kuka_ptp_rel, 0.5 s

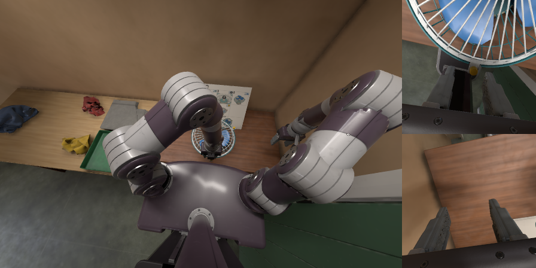R joints 33 11 35 107 -1 27 -32, 328 -365 229, -1 0 -100, -1 100 0, 60. L joints -50 11 42 116 0 11 -127, 229 -14 182, 0 0 -100, 6 -100 0, 43. Torso joints 778. Base. Camera 4 5 873, 45 6 -89, 13 -99 0

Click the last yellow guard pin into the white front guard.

R: PTP_REL {A1 0.13, A2 0.07, A3 0.00, A4 -0.06, A5 0.08, A6 0.00, A7 -0.20}
L: PTP_REL {A1 15.78, A2 -11.40, A3 -4.65, A4 9.00, A5 0.24, A6 6.87, A7 1.87}
L: GRIP(59.5)
